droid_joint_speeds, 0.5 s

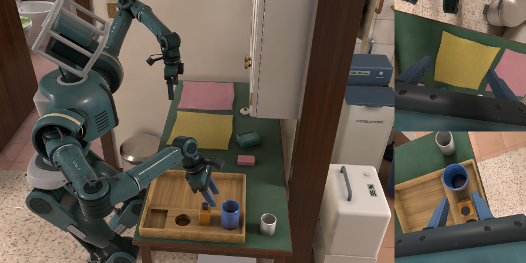R joints 93 56 -90 107 -109 79 -122, 531 -262 145, 42 -4 -91, -8 -100 1, 46. L joints -19 127 34 127 -56 77 -130, 330 253 229, 0 0 -100, 0 100 0, 110. Torso joints 278. Base. Camera 595 -1245 1116, -9 80 -59, 99 10 -2

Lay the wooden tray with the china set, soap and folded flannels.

[-0.12, -0.81, -0.02, -1.38, -0.08, -0.11, -0.01, 0.31, 0.00, 0.00, 0.00, 0.00, 0.00, 0.00, 0.00, 0.00, 0.000, 0.000, 0.000, 0.000]
